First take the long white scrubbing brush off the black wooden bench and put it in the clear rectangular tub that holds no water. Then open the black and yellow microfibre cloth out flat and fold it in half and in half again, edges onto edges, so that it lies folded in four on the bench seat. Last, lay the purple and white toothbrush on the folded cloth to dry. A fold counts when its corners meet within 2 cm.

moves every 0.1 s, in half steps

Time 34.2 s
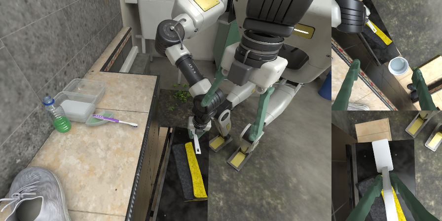C545 R543677386502597525600500491016e505561412 L541575320500600500564500423124e611491303

R482404493500490500500e488396487
R476414491502482499500e491412494
R469414488500476497500e491418502
R464410485499474498500e496400505
R461406482497474500500e502396506
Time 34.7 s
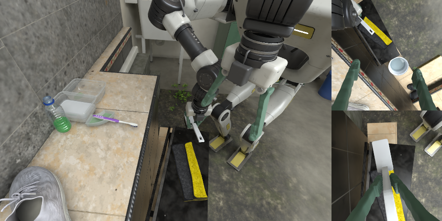C545 R536652383498597524600500508016e502535411 L541576320500600500564500423124e610491303

R460402480497472500500e501406512
R458402481499472498500e499418518
R457402482499474498500e498420521
R458400481499474498500e504420525
R460402483497474500500e506426528
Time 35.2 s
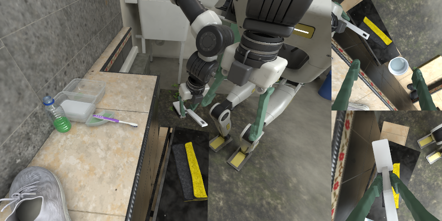C545 R525625378494598520594499533016e502511417 L541576320500600500564500423124e610490303

R452406486498474501500e506430531
R443410490498472501500e507436532
R429418496497470500500e501440542
R419432506499470498500e498448544
R409452516501468502500
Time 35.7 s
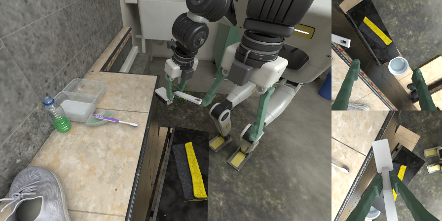C545 R509603376490598516582499557016e502494428 L541576320500600500564500423124e610491303

R401466522501466504500
R397482530501468504500e473494548
R395494534502470503500e470502547
R395500537502472503500e475502544
R398500534501474504500e478502541
